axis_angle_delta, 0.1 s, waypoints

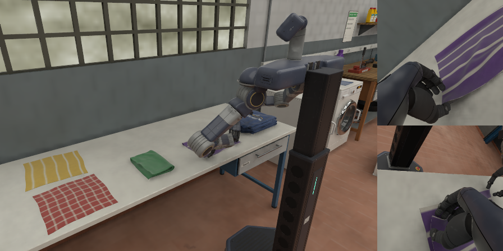R 460 -162 822, 5 0 -100, -70 71 -4, 25, tips 15 27 124, 21 67 125, 4 67 125, -13 67 121, -27 70 109. L 419 146 830, 31 1 -95, -95 0 -31, 24, tips 15 -27 124, 21 -66 125, 4 -66 125, -12 -67 122, -28 -69 109. Base. Camera -591 1082 1611, 72 -57 -40, -62 -79 0

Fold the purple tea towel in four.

right position: 0.0 0.0 1.0; rotation: -0.02 0.10 -0.99 0.5; gripper: 2.9; thumb: 0.0 -0.2 0.0; index: 0.0 0.2 0.0; middle: 0.0 0.1 0.0; ring: 0.0 0.2 0.0; little: 0.0 0.1 0.0
left position: -0.4 0.3 1.0; rotation: 0.08 0.90 -0.42 1.7; gripper: 2.9; thumb: 0.0 0.2 0.0; index: 0.0 -0.3 0.0; middle: 0.0 -0.3 0.0; ring: 0.0 -0.2 0.0; little: 0.0 -0.3 0.0
base: 0.0 0.0 0.0
